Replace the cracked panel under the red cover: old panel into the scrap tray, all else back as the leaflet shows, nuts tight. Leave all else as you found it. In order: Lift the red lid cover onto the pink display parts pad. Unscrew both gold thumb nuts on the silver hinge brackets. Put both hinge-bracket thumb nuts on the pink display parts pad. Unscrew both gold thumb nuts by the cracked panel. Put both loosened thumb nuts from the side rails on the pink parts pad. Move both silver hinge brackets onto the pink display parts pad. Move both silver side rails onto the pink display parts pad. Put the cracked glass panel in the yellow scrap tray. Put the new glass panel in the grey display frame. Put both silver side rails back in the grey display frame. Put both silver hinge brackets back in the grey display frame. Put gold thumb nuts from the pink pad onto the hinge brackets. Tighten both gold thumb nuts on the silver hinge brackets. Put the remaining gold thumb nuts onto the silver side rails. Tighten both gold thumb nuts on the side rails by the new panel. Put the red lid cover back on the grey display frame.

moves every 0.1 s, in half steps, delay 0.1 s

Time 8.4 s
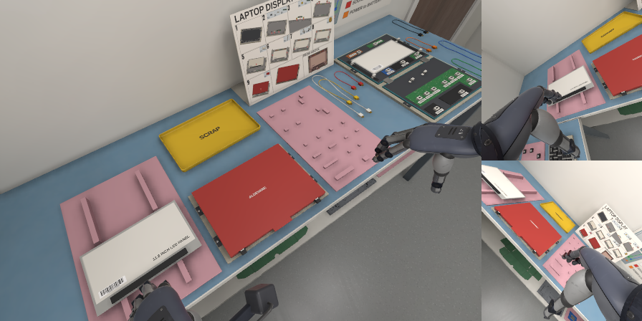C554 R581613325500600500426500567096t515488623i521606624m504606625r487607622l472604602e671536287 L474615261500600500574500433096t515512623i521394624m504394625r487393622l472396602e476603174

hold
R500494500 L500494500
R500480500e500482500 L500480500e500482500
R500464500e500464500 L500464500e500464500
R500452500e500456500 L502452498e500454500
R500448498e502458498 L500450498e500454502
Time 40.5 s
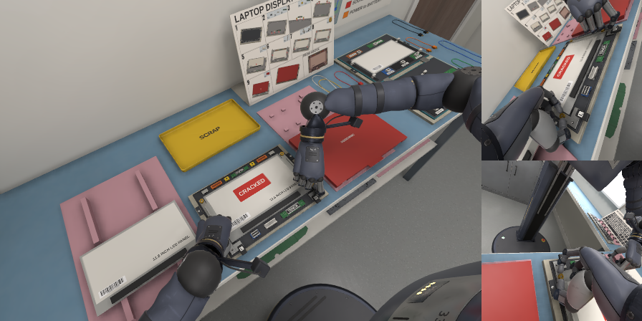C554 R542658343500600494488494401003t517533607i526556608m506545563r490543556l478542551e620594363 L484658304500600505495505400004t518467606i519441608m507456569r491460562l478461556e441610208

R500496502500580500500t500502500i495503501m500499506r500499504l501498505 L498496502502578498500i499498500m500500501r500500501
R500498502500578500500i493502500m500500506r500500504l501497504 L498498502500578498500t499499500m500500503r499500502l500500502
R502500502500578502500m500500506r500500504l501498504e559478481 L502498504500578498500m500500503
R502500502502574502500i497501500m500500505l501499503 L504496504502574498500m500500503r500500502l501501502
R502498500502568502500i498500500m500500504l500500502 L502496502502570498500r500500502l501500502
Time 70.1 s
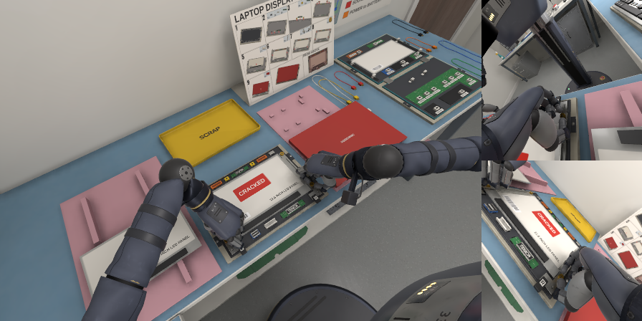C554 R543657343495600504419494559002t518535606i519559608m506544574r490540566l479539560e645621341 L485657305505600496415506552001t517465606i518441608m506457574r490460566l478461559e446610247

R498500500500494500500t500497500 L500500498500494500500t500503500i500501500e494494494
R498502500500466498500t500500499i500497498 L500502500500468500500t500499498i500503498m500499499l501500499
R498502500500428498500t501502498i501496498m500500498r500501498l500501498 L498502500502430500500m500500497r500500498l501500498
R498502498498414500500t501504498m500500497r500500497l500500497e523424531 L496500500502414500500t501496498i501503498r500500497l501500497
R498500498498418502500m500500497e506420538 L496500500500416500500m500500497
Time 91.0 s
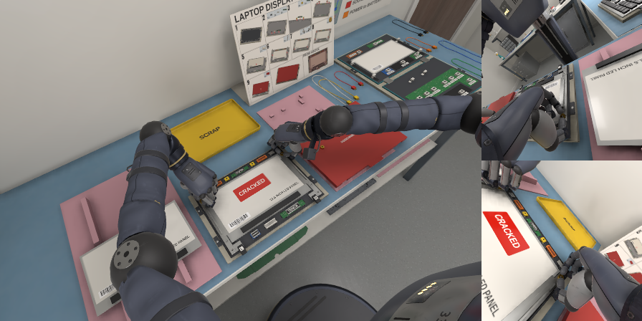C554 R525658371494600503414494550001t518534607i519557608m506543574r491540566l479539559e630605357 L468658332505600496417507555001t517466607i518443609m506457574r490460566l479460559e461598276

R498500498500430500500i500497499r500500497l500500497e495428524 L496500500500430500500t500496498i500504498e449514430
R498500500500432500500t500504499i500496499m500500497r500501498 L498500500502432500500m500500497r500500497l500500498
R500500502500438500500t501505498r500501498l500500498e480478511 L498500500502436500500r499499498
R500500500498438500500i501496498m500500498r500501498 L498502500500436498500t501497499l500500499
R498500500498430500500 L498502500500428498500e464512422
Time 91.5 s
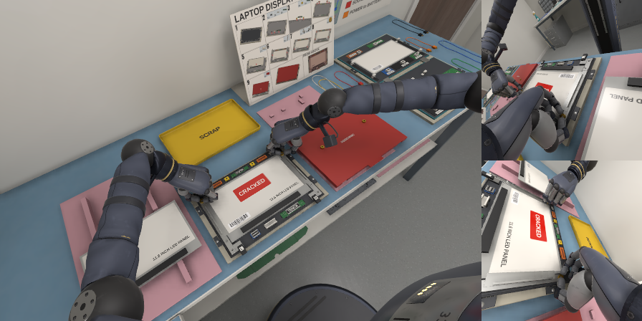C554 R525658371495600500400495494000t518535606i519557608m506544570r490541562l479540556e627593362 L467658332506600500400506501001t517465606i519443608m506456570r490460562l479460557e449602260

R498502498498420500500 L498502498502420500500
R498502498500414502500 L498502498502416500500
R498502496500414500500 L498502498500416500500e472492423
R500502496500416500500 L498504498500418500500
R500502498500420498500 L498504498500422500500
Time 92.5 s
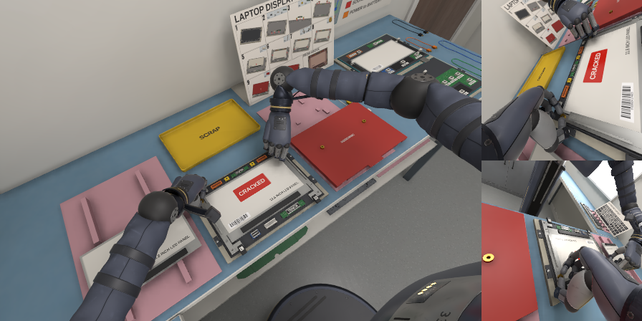C554 R524658370499600494495494400000t518535606i519557607m506544569r490541561l478540555e589596362 L466657332501600506488506401000t517465606i519443608m506457570r490459562l478460556e440608228

R502502498500472498500 L498504498500468500500
R502502500 L500504500498492502500t502496498m500500499l501500499
Lt501495498i501505498r500500499
Rt500504498i500496499 Lt501494498m500500498
R500502500502498500500t500502499i500498499 L500504500500500500500t500497499i500503499m500500499
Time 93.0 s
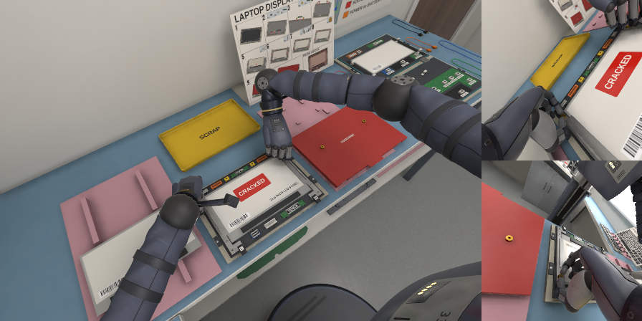C554 R524658370501600494523493403000t517535606i519557607m506544569r490541561l478540555e580595359 L466657332499600506517506402000t517465606i519443607m506456569r490459561l479460556e444616229

R500502500502496500500t500499500i500501500 L500504498500498500500t500501500i499500500m500500501r500500501l500500501
R500502502500520500500t500498500i500502500 L500504498500520500500t500502500i500498500
R500500502500558500500t500497500i500503500 L502504500498558500500t500504501i500497500e476454495
R500498502500578500500 L502502500498580500500t500502500e464422508
R500496504500580502500t500499500i500502500m500500501r500500501l500500501 L500498502500580500500e471424517
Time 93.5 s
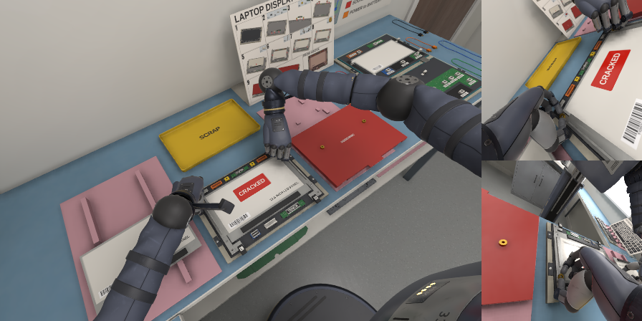C554 R524658370501600494512494401002t517534606i519558607m506544569r490541561l478540555e586596361 L466658332500600506506506400002t517466606i518442607m506457569r490459562l478460556e442612228

R500496502500576502500m500500502r500500502l500500502 L496496502502574500500
R500496502498576502500i499501500m500500504l501499502e588500508 L496496502502576500500i499499500m500500501r500500501l500500501
R502498502498582502500m500500504r500500502l501499502 L500496502500582500500m500500502r500500502l500500502
R502498502500586502500m500500502r500500502l500500502 L502496504500586498500m500500502
R502498502500584502500m500500502r500500502l500500502 L504498504502586498500i500499500m500500502r500500502
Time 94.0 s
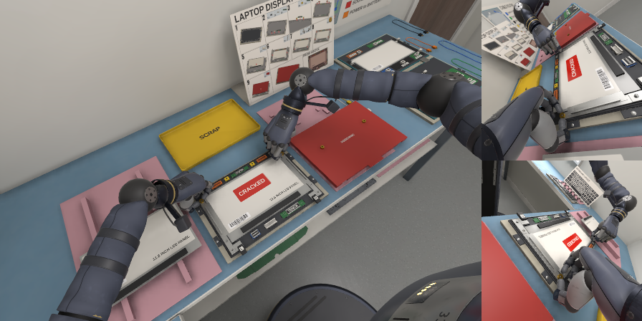C554 R524657371497600496436495424005t517532606i518561607m506543572r490541563l479539558e610597363 L466658332504600504431505428004t517468606i518440608m506457570r490459563l478460557e439603236

R502500500500582500500r500500502e570470497 L502500502502584500500t500500501m500500502l501500501
R502500500500580500500 L500500502500578500500m500500502r500500502
R502498500500572502500 L502500500498570502500m500500502
R502500498500564502500 L502502500500564502500l500501501
R502502496500562502500e522516491 L500502500500562502500e537478570
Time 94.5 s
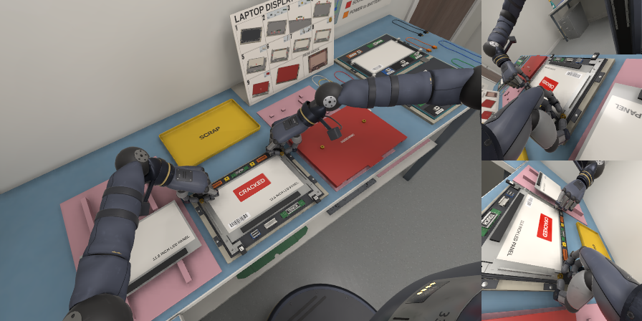C554 R525657371495600499401495488005t517532606i518561607m506543574r490541566l479539560e626591363 L467657332507600501400507494005t517468607i518438608m506457573r490459566l479460559e448603257

R500502496500564500500e517552483 L500502500498566502500
R502502500500570500500e507572478 L502502500500570502500
R500500504502568500500e497574478 L502502500500568502500
R500500504502544500500 L500500500498542502500
R500500500500518500500 L500500500
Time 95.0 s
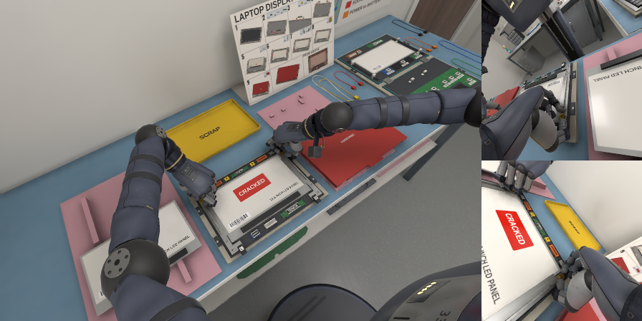C554 R525658371495600503412494547005t517532606i518561607m506543574r490541566l479539560e630603358 L467658332506600497416506554005t517468607i518438608m506457574r490459566l478461560e460598275

R500500500 L500502498500502500500
hold
hold
hold
hold
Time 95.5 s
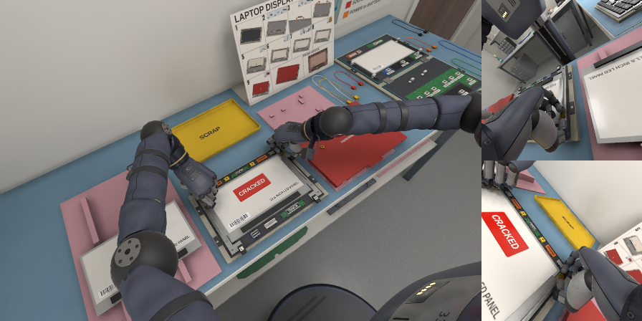C554 R525658371495600503416494554005t517532606i518561607m506543574r490541566l479539560e629605358 L467658332505600496419507559005t517468607i518438608m506457574r490459566l478461560e461597277

R500500500502498500500t500505500i500496500 L500500500500498500500t500495500i500505500
R498500500502496500500 L500500500500496500500
R500500500500494500500i500495500 L500500498500496500500
R498500500500490500500t500498500i500495500 L500500498500490500500t501502500i501505500
R498500500500466500500i500499500e504474508 L500502500500466500500t501500498i501503498
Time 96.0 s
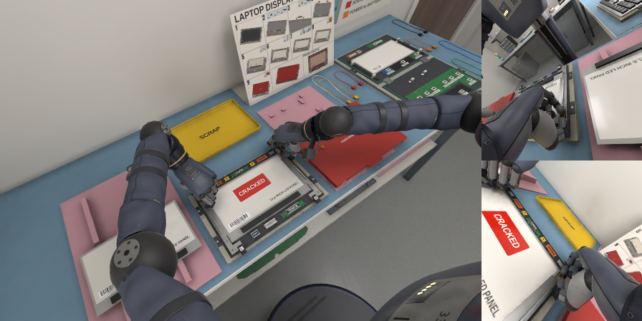C554 R525658371495600504414494551000t517535607i518558608m506543574r490541566l479539560e629605358 L467658332505600496418506557000t517465607i518442608m506457574r490459566l478461560e461598276

R498502498498440498500t501502498i501497498m500500499r500500499l500500499e503442518 L500502500500442500500t501494496i501506496m500500498r500500497l501499498
R498502498498430500500m500500498r500500498l500501498e493428522 L496500500500430500500t501489493i501508494m500500497
R500500500500434500500t501505498i501496498m500500497r500500497 L496500500500432500500t502489494i502509495m500500497r500500497l501500497
R500498502500440500500i500496498m500500497r500500497l501501498 L498500500502436500500t502488494i502511494m500500497r500500497l501500497
R500500500500438500500m500500497r500500497l501500498 L498500500502438500500m500500497
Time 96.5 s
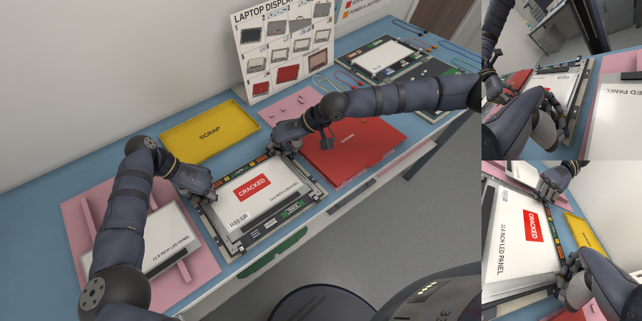C554 R525658371495600501400495505000t518534606i519557607m506543572r490541564l478540558e628593362 L467658332506600499401506511000t517465606i519444607m506457571r490459563l479461558e451601263

R498500500500432502500t500505498i501495498m500500497l500500498 L498500498500432500500m500500497r500500497l500500498e464512424
R498500498498422502500t500506497i501494497r500501498l500500498e450516506 L496500498500422500500m500500497r500500497l500500498
R498500498498416500500i501493497m500501498l500501498 L496500498500418500500
R498500498500414500500t500507497m500501498r499501498 L496502498502416500500m500500497r500499497l500499498e472494421
R500500498500416500500t500508496i501492496l500501498 L498502496502414500500
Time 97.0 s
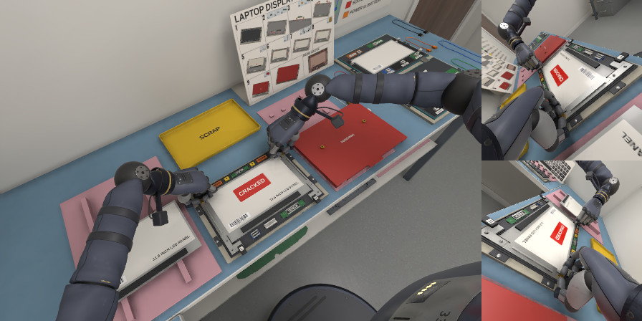C554 R524658371495600496419494441000t518535606i519557607m506543568r490541560l479540555e617596363 L467658332505600502415505447000t517465606i519444608m506457567r490460559l479461554e442604243

R500502498500418500500t501509496i502491496m500500498 L498502496500418500500
R500502498500422498500 L500502496500424498500m500499498r500499498l500499498e492500458
R500502498502424498500t501510495i502490495m500500498r500501498 L500502496502426500500e506532466
R502502498502420498500 L502502496500422500500e525570475
R502502498502418500500t501512494i501489494m500501498l500500499 L502502498500416500500m500499499r499499499l500499500e540588490
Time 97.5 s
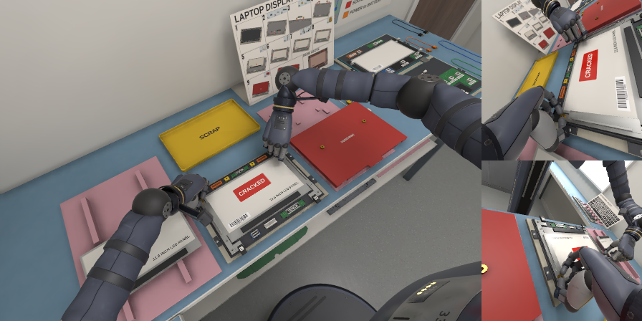C554 R524657370498600494475493404000t518535606i520556608m506544566r490542559l478541553e593597362 L466658332502600505468505406000t517465606i519444608m506456564r490458557l478459552e439604229

R500502500500440500500 L500502498502438500500
R500502500500474498500 L500502500502472502500
Rt501512493i502489493m500500499r500501499l500501499
hold
Rt501511494i502490494 Lt501490495i502510494
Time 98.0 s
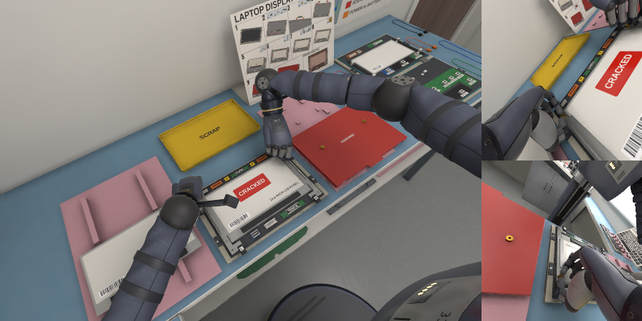C554 R524657370501600493524493403001t517535607i519556608m506545563r490543557l478541552e580595359 L466658332499600506517506402001t517465606i519444608m506455563r490457556l478458551e444616228

Rt501505498i501495498 L500502500500500500500t501495498i501505498
R500502502500498500500t500499500i500500501m500500501r500499501l500499501 L500500498500498500500t500501500i500499500
R500502502500522500500t500498500i500502500 L502500498498524500500t500502500i500498500
R500500504502560500500t500496500i500503500e561504517 L502502500498562500500t500504501i500497500e472448497
R500500504500580500500i500503500 L502500502500580500500t500503500e462418508
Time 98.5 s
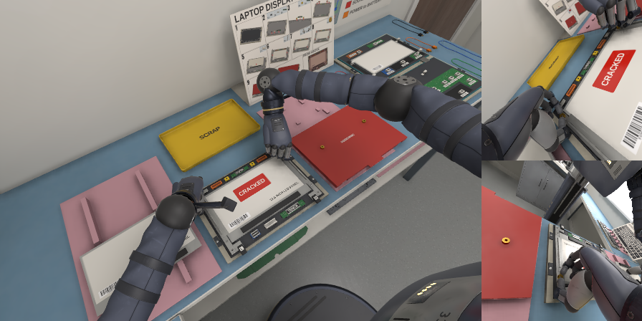C554 R524657370501600494518494402002t518534606i519557608m506545563r490543557l477541552e582596360 L466658331499600506511506401002t517465606i518442608m506455563r490457556l478458551e444615228

R502496502500580500500t500499500 L498496502502578500500t500501500e473428517
R502496502500576502500i499501500 L496494502502574498500
R500496502500576502500i499502500m500499502r500500501l501500501 L498496502500576498500i499498499m500501505r500500503l501502503
R500500502500582502500m500499505r500500502l501498503e594500502 L500496504500582500500m500501506r500501503l500501503
R502500502500586502500m500500506r500497504l501499502 L502498504502586500500m500500506l500501502
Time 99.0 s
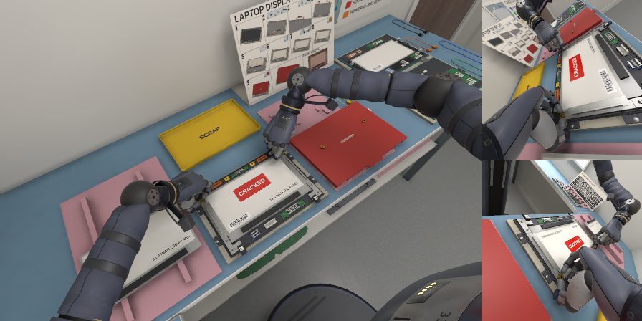C554 R524657370497600495448495415005t517532606i518560608m506545564r490542558l477541553e605597363 L466658332503600504442505419005t517467606i518440608m506455564r490458556l478458552e439603234

R504500502498586502500m500500506r500497504l501498503 L504498502502584498500m500500505r500502506l501502503
R502500500500584500500m500500505r500498504l501499503e568470497 L502498500500582500500m500500502l501502503
R502500500500578500500m500499504 L500498502500578500500m500500502r500500504l501501503
R502498500500568502500m500500502r500500502 L502502500500570500500i500501500m500500502r500500502
R502500498500562502500i500500499m500500502r500500502l500500502 L502502500498562502500r500500502l501500502
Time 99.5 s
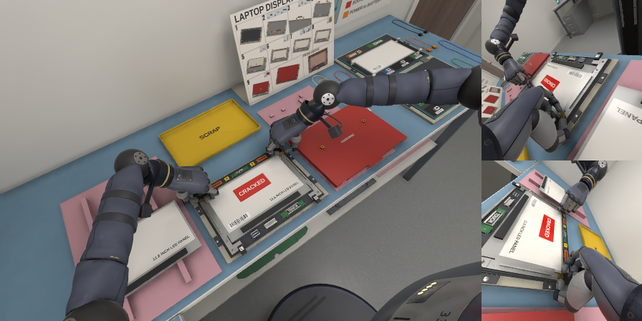C554 R525657371495600499403495477006t517532606i518562608m507544573r490540563l479539557e624592363 L467657332507600502402507483005t517467606i518438607m506456571r490460563l478461557e446603254

R502500496500560502500e524514491 L500502500498560502500m500500502
R500502496500564500500e517548485 L500502500500566502500m500500502r500500502l500500502
R502504500500570500500r500501501e509568480 L502502500500570502500
R500500502502570500500e497574478 L502502500500566502500
R502500504502546500500 L500500500500542502500
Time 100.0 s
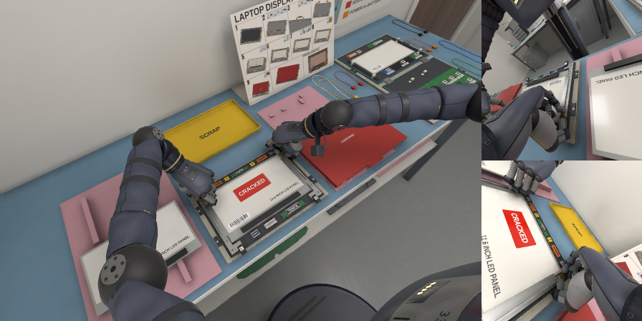C554 R525658371495600502409494542006t517532606i518562608m507544574r490540565l478539559e630599360 L467658332506600497413507548005t517467606i518439607m506456574r490460566l478461559e457599272

R500500502
hold
R498500500500500500500
R500500500
Rt500504500i500496500 Lt500496500i500504500
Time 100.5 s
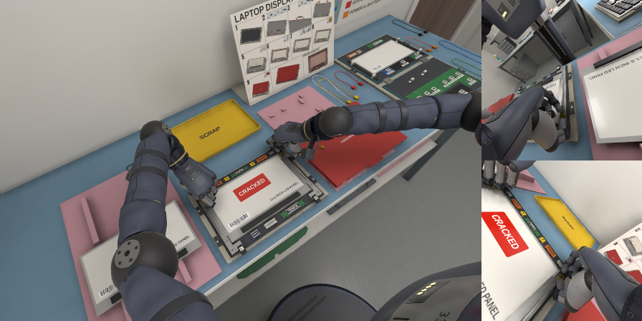C554 R525658371495600503416494554006t517532606i518562608m507544574r490540566l478539559e629604358 L467658332505600496419506559005t517467606i518439607m506456574r490460566l478461559e461598277

R500500500500498500500t500505500
R500500500500496500500i501495500 L500500500500496500500t500496500i500505500
R500500500500496500500t500498500i501495500 Lt500502500i500505500
R498500502500490500500i501495500 L502502498500490500500t500501499i500502499
R498502500500466498500t500502498i500497498m500500499e504476508 L500502500500466500500t501498498i501503498m500500499r500500498l501500499
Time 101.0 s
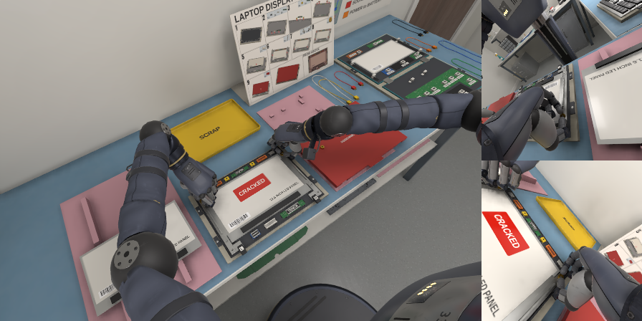C554 R525658371495600503414494551001t517534607i519557608m507544574r490540566l478539559e629604358 L468658332505600497418506557001t517466606i518443608m506456574r490460566l478461559e461598277

R498502498500442498500m500500497r500500498l501501499e503446518 L498502500500442500500t501495498i501503498m500500497r500500497l501499498e458510450
R500502498500432500500t500505498i500497498r500500497l501501498e493428522 L498502500500432500500
R500500500500434502500m500500497 L498502500500434500500m500500497r500499498l500499498
R500500502500440500500i501495498m500500497r500500497l500500498 L498502500500438498500r500499498
R498500500500440500500t501505498i501494497m500500497l500500498 L498502498500438498500
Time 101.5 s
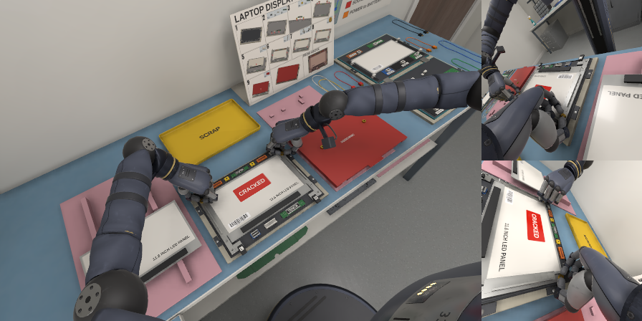C554 R525658371494600501400494500000t517535606i519557608m507544571r490540563l479540557e628592362 L467658332506600499400506507001t518465606i519443608m507456570r490459563l479460557e451601263

R498500500498432500500t501506498m500500497r500501498 L498502498500432500500e464512424
R498500498498422500500i501493497r500501498l500501498 L498502498502424500500
R498502498500418500500t500507497m500500498 L498502498502420500500
R500502498500416500500t501508496i502492496r500501498l500501498e422512506 L498502498500416500500e472494421
R500502498500414500500t501509495i502491495m500500498 L498504498500414500500
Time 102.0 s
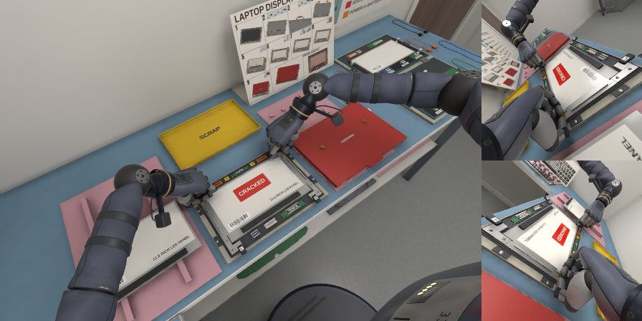C554 R524657371495600497423494437000t518535606i519556608m507544567r490541560l478540554e617596363 L466658332504600503419505442000t517465606i519443608m507456570r490459562l478460556e442604243

R500502498500416500500 L498504498500418500500
R500502498500422498500t501510495i501490495m500501498r500501498l500500499 L500504496502424500500e490496456
R502502498500424498500 L502504498502426500500e504528466
R502502498500422498500t501511494i502489494l500501499 L502504498500422500500e525568477
R502502498500418498500 L502504498500416500500e540590490
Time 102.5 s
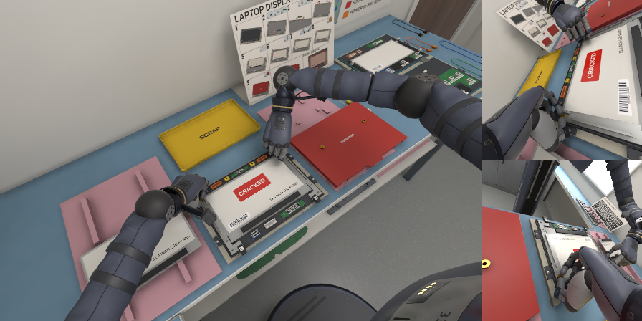C554 R524657370498600494487494401001t517535607i519556608m507545565r490543558l478541553e594597363 L466658332501600506480506402000t517465606i519443608m507456570r490459562l478460556e439604229

R502502498500436498500t502512493i502488493m500500498r499500498l500501499 L500502498500436500500
L500502500500470502500
R502502502502494500500
hold
R500504500500500500500t502512494i502490494l500500499 L500502500500500500500t501497499
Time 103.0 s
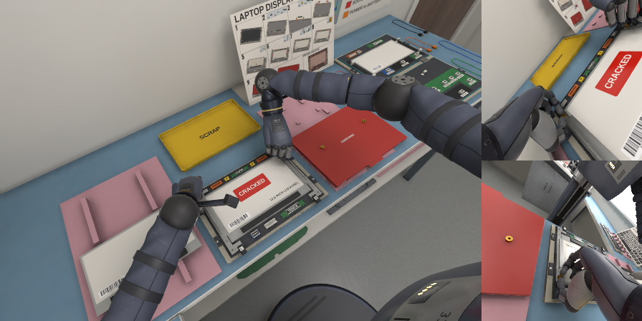C554 R524657369501600494524494403001t517535607i519556608m507545563r490543556l478542551e580595359 L466658332499600506517506402000t518465606i519443608m507456570r490459562l478460556e444616228

Rt501506497i501495497 Lt500499499i500502499
R500502502500498500500t500499500i500500501l500500501 L502502500500498500500t500501500i500499500
R500502502500520500500t500498500i500502500l500500501 L502502500500520500500t500502500i500498500
R500502504500556500500t500496501i500503500e555502515 L502502500498558500500t500503501i500497500e476454495
R500500504500578500500t500496500i500504500 L500500502498580500500t500502500e464422506
R500498504500580500500t500498500 L498496502500578500500e473432513
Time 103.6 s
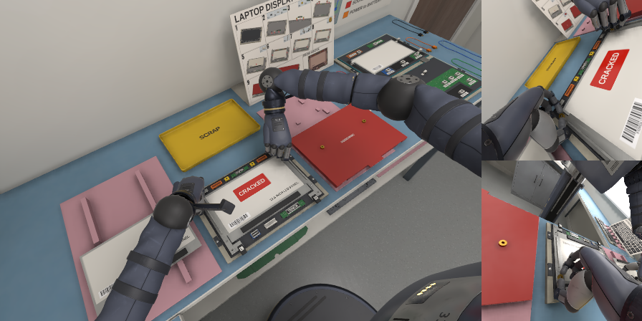C554 R524657370500600494505494400003t517533607i519558608m507545563r489543556l477542552e585596361 L466658331500600505498505400003t517466606i519441608m507456570r490459562l478460556e442612228

R500496502500576502500t500501500i499501500 L496494502502574500500
R500496500500578502500t500501500i499502500m500500501r500500501 L498494502502576498500i499499500m500500502r500500502l500500501
R500498500498582502500t500501500m500499503r500499502l501499502 L500496504500580498500t500500501m500500503l500500502
R502500502498586502500m500499507r500499504e594494498 L502498504500586500500m500500503r500501503
R502498502500586502500m500498507r501497504l501498505 L504498504502586500500r500500502
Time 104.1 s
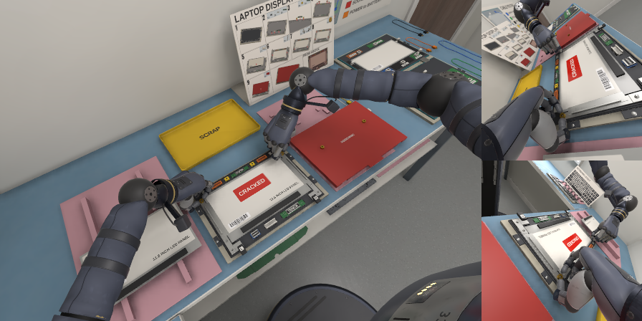C554 R524657370497600496436495423006t517532607i518561608m507544564r490542557l477542552e609597363 L466657332504600504431505427004t517467606i518439608m507456571r490459563l478460557e440604236

R504498500500584502500m499500506r500499506l501499503e574470497 L502498502500582498500m500500502l500501501
R502498498500580502500m499500505l500500503 L502500500500578500500r500500501
R500498500500570502500m500500502l500500502 L502500500500570500500l501501501
R502500498500562502500m500500502r500500502 L500502500500564502500e531478571
R502502498500560500500i500499499r500500502e522508493 L500502500500562502500
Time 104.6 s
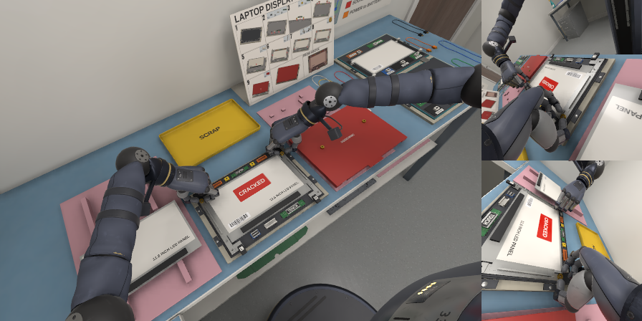C554 R525657371495600500401495487006t517532607i518562609m506543573r490540564l478540557e626590363 L467657332507600501400507494005t517467606i518439608m507456574r490459566l478461559e448604257

R500502496500564500500m500501502l501500501e517546485 L500502500498564502500
R502502498500570500500e511568479 L502502498498568502500
R502500502500570500500e499574478 L502502500500568502500
R500500504502546502500l500499501 L500502500500544502500
R500500502502518500500 L500500500500516502500
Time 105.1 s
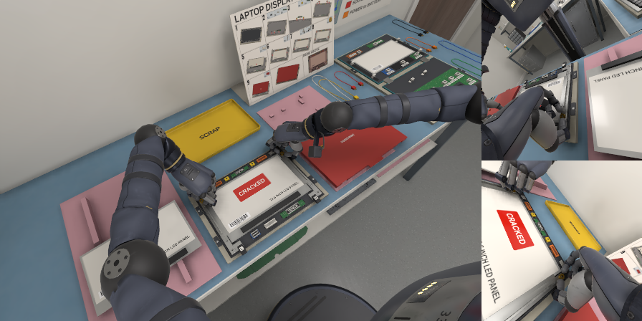C554 R525658371495600502409495541006t517532607i518562608m506544574r490540566l479540558e629601359 L467658332506600497412507547005t517467606i518439608m507456574r490459566l479461559e460598275

hold
hold
R500502500500500500500l501500500 L500500500498500500500
L500500500
Rt500505500i500495500 Lt500495500i501505500
